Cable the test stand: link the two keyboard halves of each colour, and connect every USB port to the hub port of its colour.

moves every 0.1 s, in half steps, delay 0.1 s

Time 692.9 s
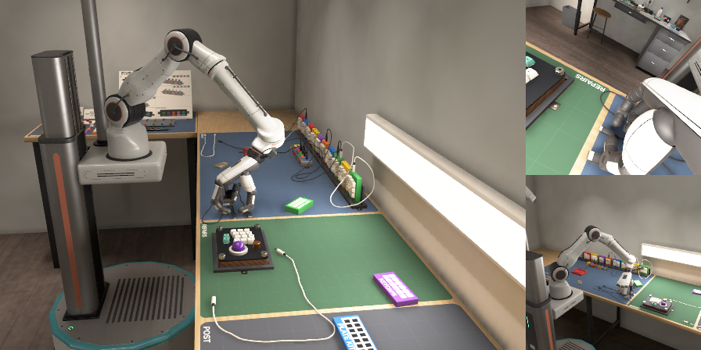C521 R476667594504598481401502486008t524545655i525588657m509562606r486557594l469555584e433537647

R498508500
hold
R498506502
R498506502t499498501
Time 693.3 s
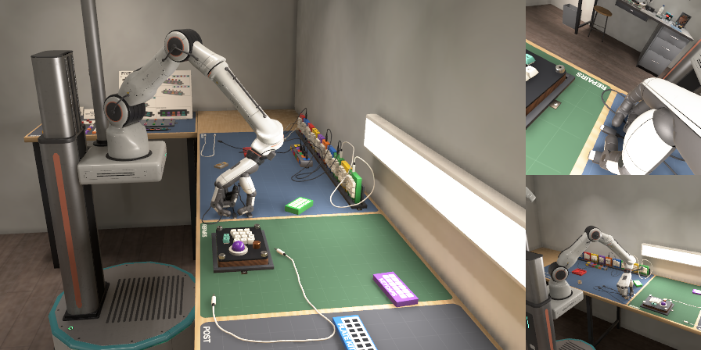C521 R476668594505598480401503486007t525547654i525588657m509562606r486557594l469555584e433537647

hold
Rt498497501i499500500
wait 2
Rt499497502
hold
Rt499497502
Rt498497502
hold
R498506502500500504500t498497502
hold
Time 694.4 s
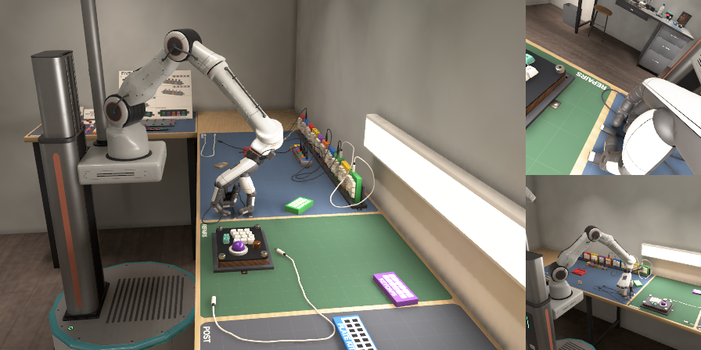C521 R476668594506598481401503486008t525546654i525588656m509562606r486557594l469555584e433537647

R498504502t498497502
R498502504
R498502504t498497502
hold
hold
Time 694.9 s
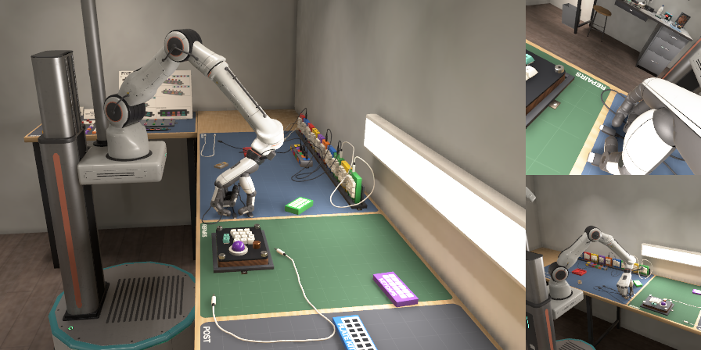C521 R476668594505598481401502487009t524545655i525588656m509562606r486557594l469555584e433537647

Rt500503500i501497500
Rt500505500i500495500
Rt500505499
Rt500504500i500495500
Ri501495500
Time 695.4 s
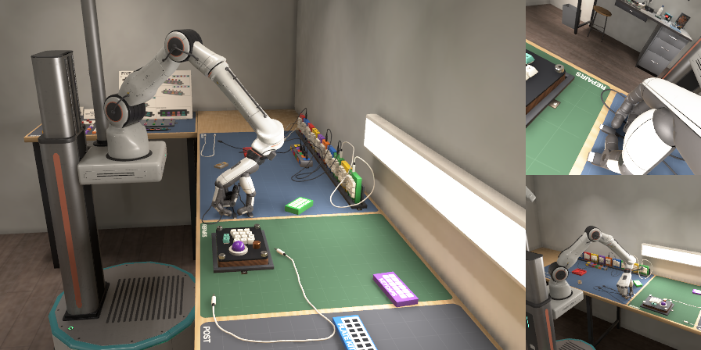C521 R476668594505598481401502487003t524549655i525584657m509562605r486557594l469555584e433537647

Rt500502500i501495500
Rt500503500i501495500
Rt500500499i500499499
Rt500502498i500498498m500500498r500500498l501500499
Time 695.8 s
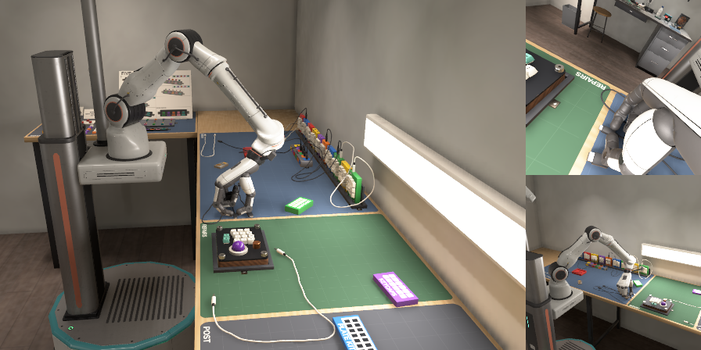C521 R476668594504598481401502486000t524551655i526580657m509562605r486557594l469555584e433537647

Rt500503498i500497498m500500496r500500496l501501497
Rm500499495r500500496l501501496
Rm500500495r500500496l501501496
Rt501504499i501496499m500500495r500500496l500501497
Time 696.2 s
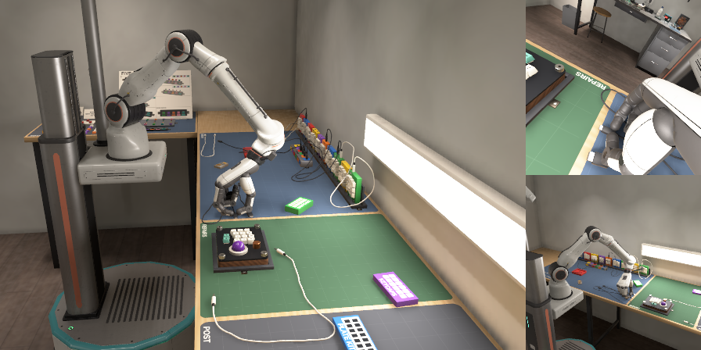C521 R476668594504598481401502486000t524551654i526579656m509562602r486557591l470556581e433537647

Rt501505498i501495498m500500496r500500496l500501497
Rm500500496r500501496l500501497
R498498500t500507498i501494497m500501496r500501497l500501497
R498492500i501493497m500501498r500502498
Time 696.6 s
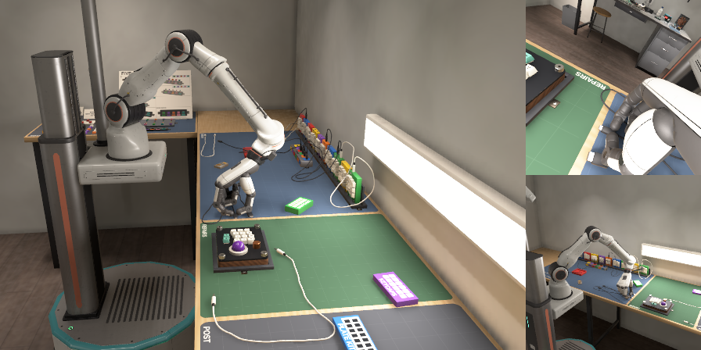C521 R476668594504598481401501486000t525551654i526579657m509562596r486557586l470557577e433537647

R498484500t500508497i501493496
R498476500t501508496i501492495m500501499r499502498
R498470502t501507497i501492496m500501497r499501497l500501498
R501460506500498496500
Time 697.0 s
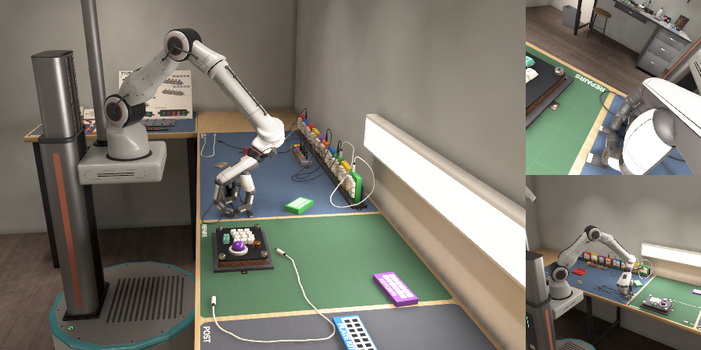C521 R476665594504598481401501486000t524552654i526579657m510563594r486559583l469558575e432536648

R504448514497496494500i501494498m500501497r500501497l500501498
R511430523495494491500
R518418532497490488500t501509495i501493496
R520422534504480485500t502511494i502492495
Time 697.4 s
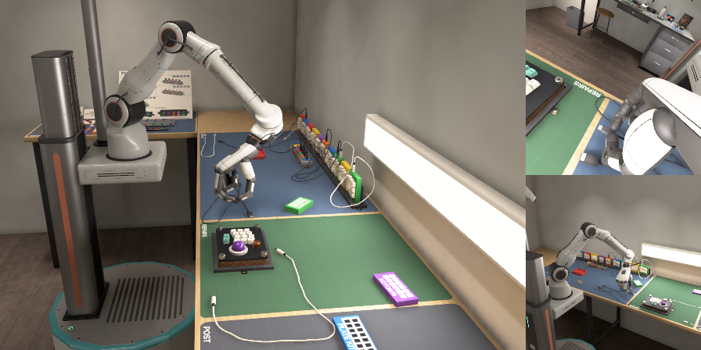C521 R477654597509597479402506483000t524552655i526577656m510564590r486561580l469559573e426529652

R520432534510472485500t502512494i502491495
R520442532512470484500t502513493
R522448532510468487500i502490495m500499501
R522452530510466487500t502514492i502489494r500500501
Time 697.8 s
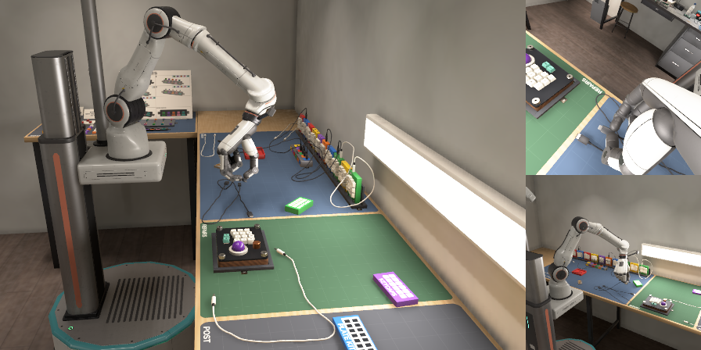C521 R483639605524596488408518466000t524552655i527577656m510564589r486561580l469559573e413518659

R522456530510466487500
R520460530510466487500t502515492
R520464532509466489500
R520466532507464489500t502516491i502487493r500501499
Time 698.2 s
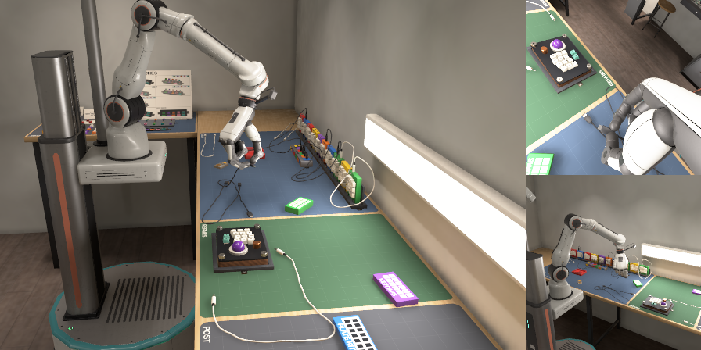C521 R489629612534594503422530446000t525552655i527577656m510563590r486560581l469559573e403513663

R522466530505464487500
R520468530505464487500m500501499
R520470530503464490500
R520472530503464490500
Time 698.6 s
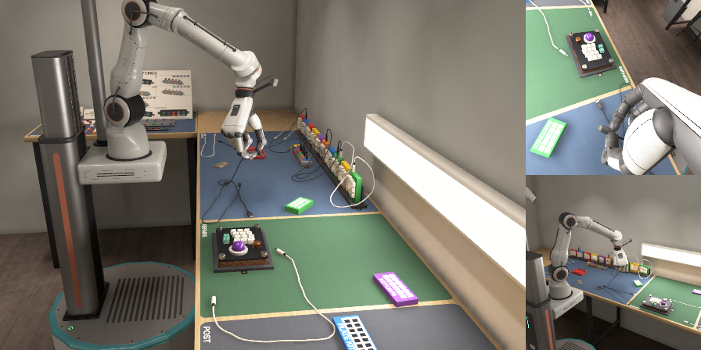C521 R494622619539591516442538428000t525552655i528577656m510564590r486561580l469559573e394510666

R520474530501464490500
R520476530499464490500
R520478530499464490500
R520478530499464488500t502517490r499500499
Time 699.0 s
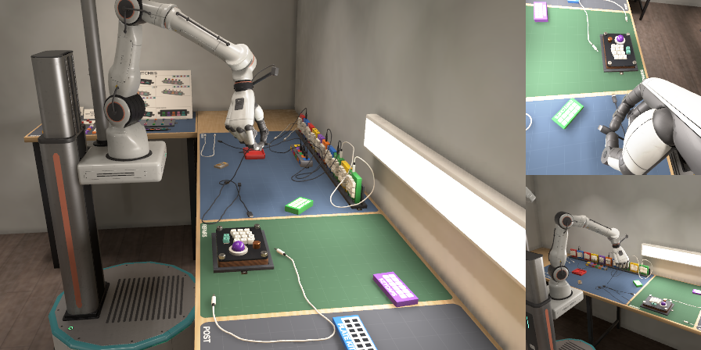C521 R499617627539588528467541415000t525552655i528577656m510564589r486561580l469559573e388509668

R518478530497464488500
R518478532497464488500
R518480532495466491500
R520482532493466491500
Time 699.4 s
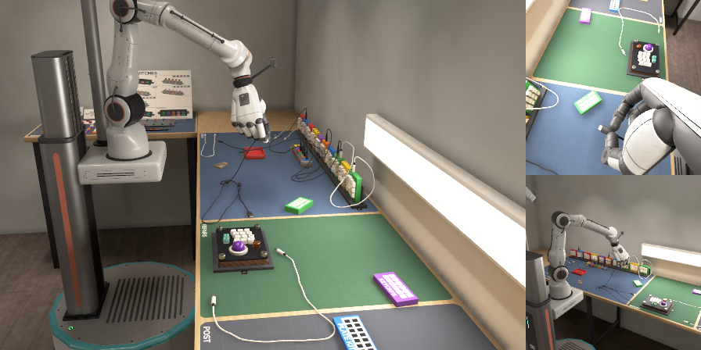C521 R503612634536586537495541409000t525552655i528577656m510564589r485561580l469559573e384508670

R518482532493464489500
R516484530493464489500
R516484530491466489500
R518486532489466489500
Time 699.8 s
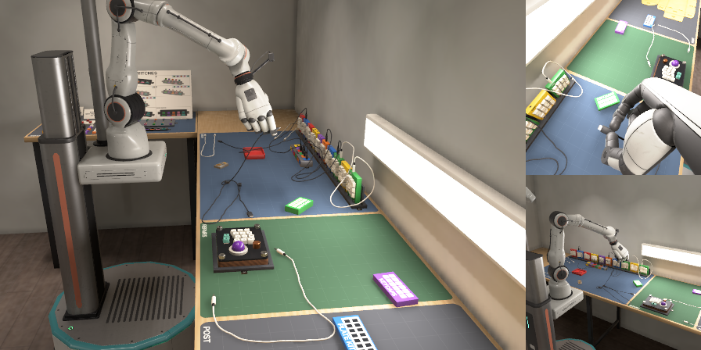C521 R507609641531586541522535409000t525552655i528577656m510564589r485561580l469559573e381507671

R518486532489466489500
R516488532489468489500
R514488533486468488500
R514488533486468488500
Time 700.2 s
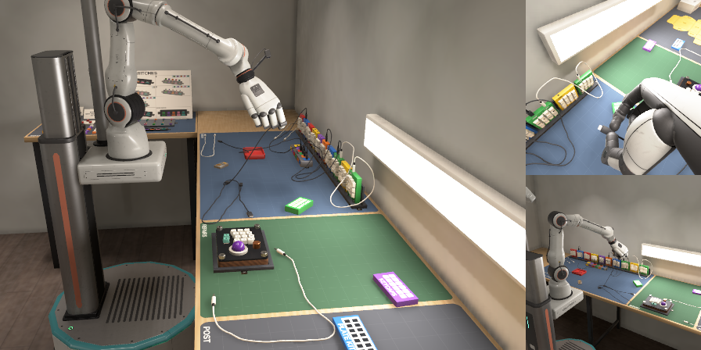C521 R511606649527587540548524416000t525552655i528577656m510564589r485561580l469559573e379507671

R516488532484468488500
R516490532484468488500t503517490i501488494
R514492533485470490500
R512492535482470488500
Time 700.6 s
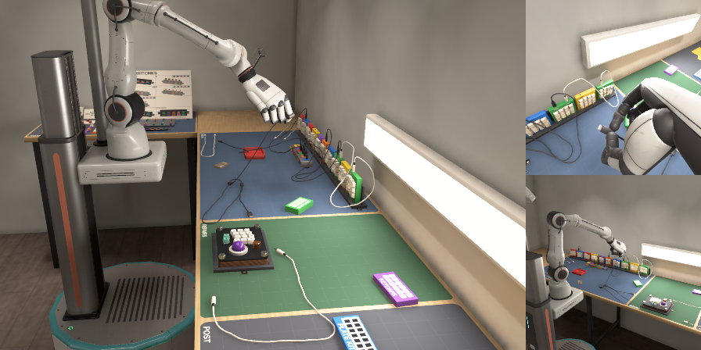C521 R515604656525590536569510428000t525552655i527577656m510564589r485561580l469559573e378507672

R512492535482470488500
R514494535480470488500
R514494535480472488500
R512496535480472486500
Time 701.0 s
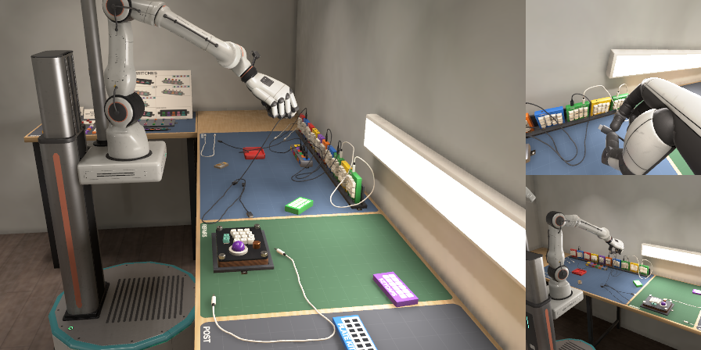C521 R518603663524593528584495446000t524552655i526577656m510564589r485561580l469559573e377507672

R511496537480472486500
R511496537478474489500
R511496537476474489500
R511498537478474487500
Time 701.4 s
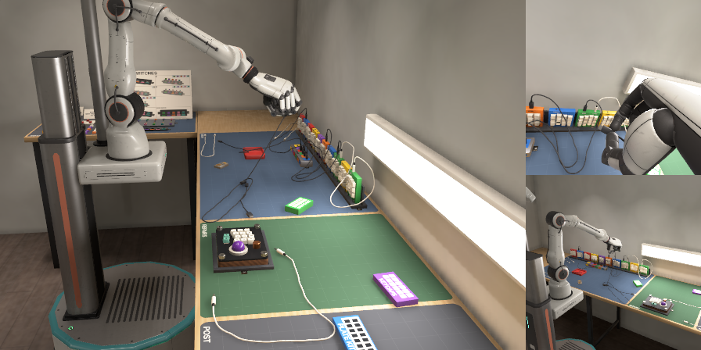C521 R522602670528594518592479467000t524552655i526577656m510564589r485561580l469559573e377507673

R510500535478476489500
R508500529483482490500
R505498524489488493500
R502496514494494497500t504516490i502490495m500500499
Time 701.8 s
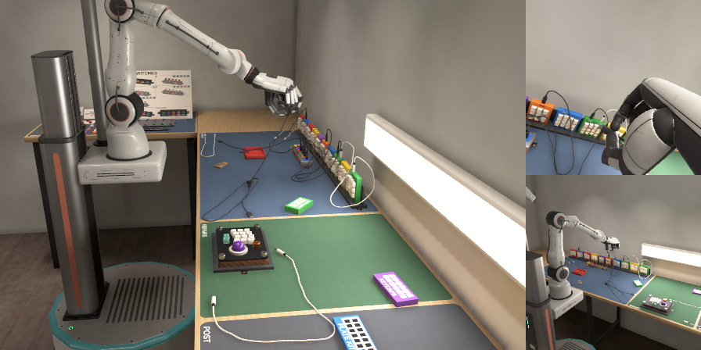C521 R524602676533594507594468488000t524552655i526577656m510564589r485561580l469559573e378507673

R499496506498498498500t503512493i501494498m500500498r500501498l500501499
R498498504t503509494i500497499
Rr500501499
Rm500500501l501499500
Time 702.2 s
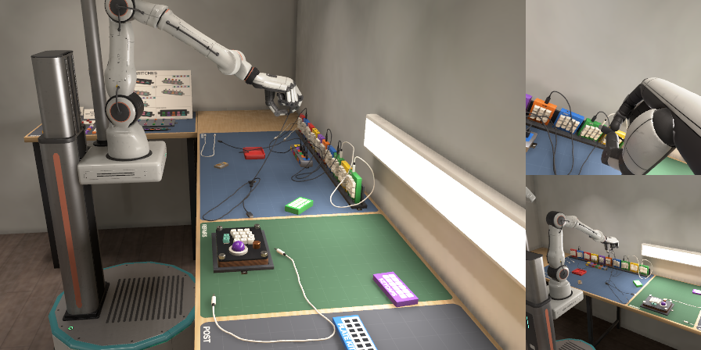C521 R525602678534594505594466492000t525552655i526577656m510564588r485562579l468560572e378507673

hold
hold
hold
hold
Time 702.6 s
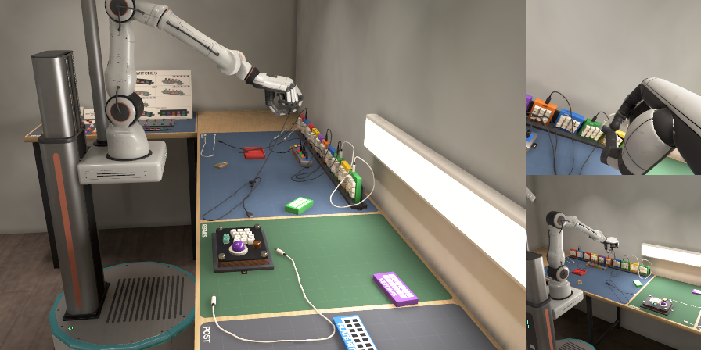C521 R525602678534594505594466492000t526552654i526578656m510564589r485562579l468560571e378507673

hold
hold
hold
hold
R498498502500498498500t500508496l501500501
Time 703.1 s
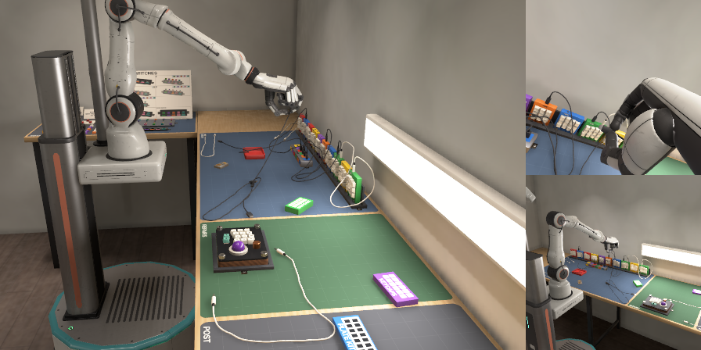C521 R525602678534594505594466492000t526552654i526578656m510564589r485562579l468560571e378507673

R495500511493496495500
R492504519489492489500
R489508526486490486500
R489508528486488486500
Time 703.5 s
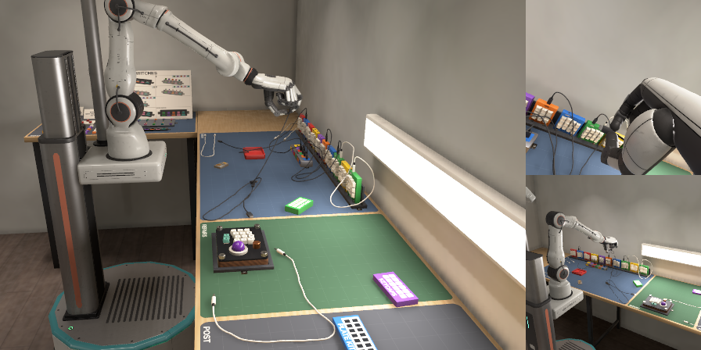C521 R524603680538592502592462497000t526552655i526578656m510564589r485562579l469560572e377507673

R491506527486488486500t501509495i501495498
R491506529486488488500r500499500
R495508539483488490500
R498508547475488491500
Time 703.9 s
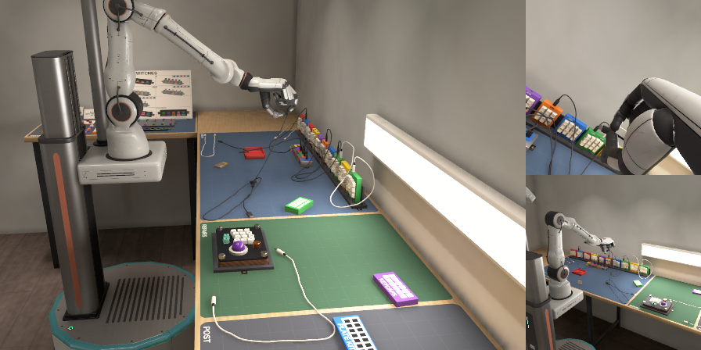C521 R523604686548588496588453509000t526552655i526578656m510564589r486562579l469560572e376507674

R502510548471488493500t500508495
R504512548469488494500
R508512545469486492500
R509514543467486492500t501509495
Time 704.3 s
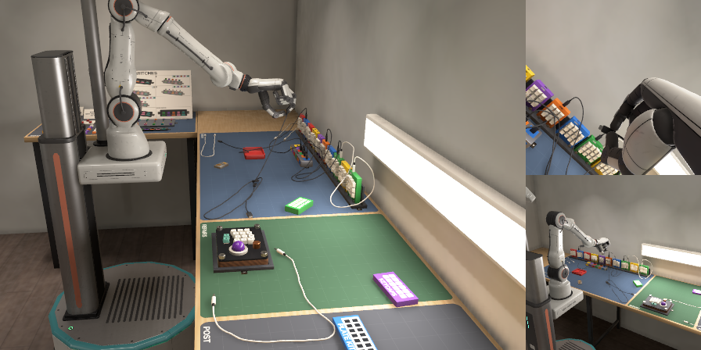C521 R524606696554583482583452527000t526552654i526578656m510564589r486561579l469559572e380507675

R511512541469486492500
R511514541469486492500
R513514541469486490500t500511494i501493497
R515514540469486490500t501512493i502491496
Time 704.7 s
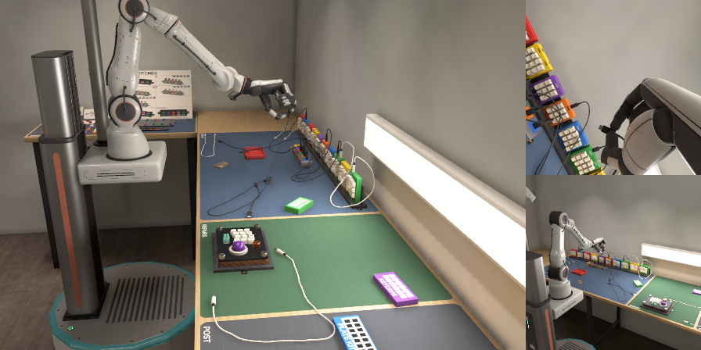C521 R527609704561573469576456547000t526553654i526578656m510564589r486561579l469559572e387508678

R515516540469486492500t501514492i502490495
R515516540469486492500t501512493i502492496
R517516538469486492500t501514492i501491496
R519518538469486492500t502516491i502489495
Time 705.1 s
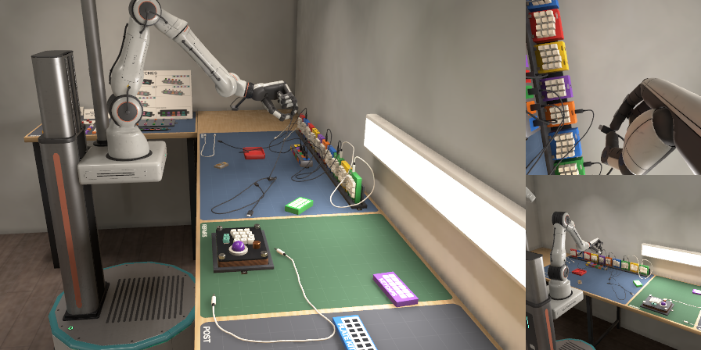C521 R531612713569559459568465565000t525552655i527578656m510564589r486561579l469559572e396511684

R521520540467486492500t502517490i502488494
R521522540467486492500
R523522542469486490500
R527522541469486490500
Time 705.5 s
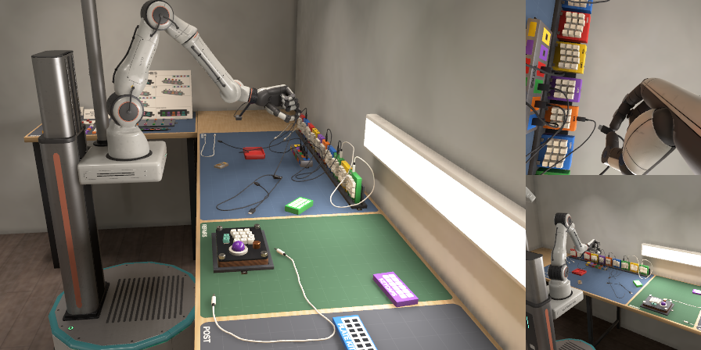C521 R536616722577544453559480578000t525552655i527578656m510564589r486561579l469559572e404515690

R532528545469486492500
R536532546469486492500
R544538547475488493500
R552542548481490494500
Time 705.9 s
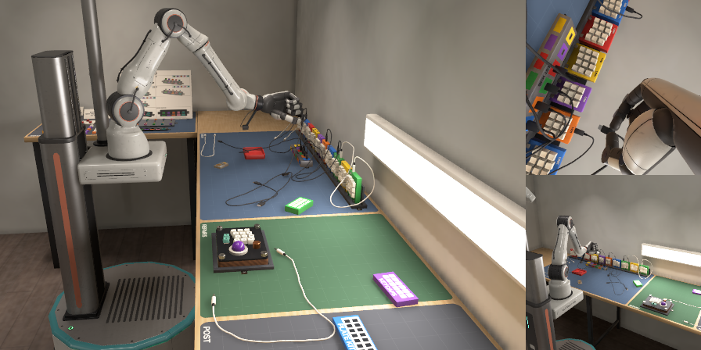C521 R544622732584526452551497586000t525552655i527578656m510564589r486561579l469559572e415522698

R549538540490494497500
R540528527
R530518514
R521514508
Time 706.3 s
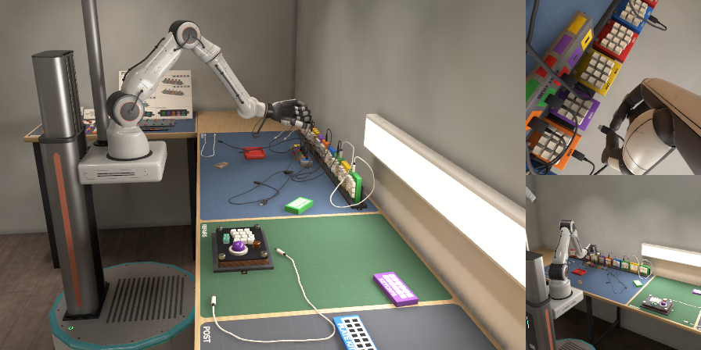C521 R555630741586520453547505588000t525552655i527578656m510564589r486561579l469559572e425533706

R510506503
Rt503516490i501490496
Rt502512493i500494499r500501499l500500499
R498498496500498500500t502509494i500497499
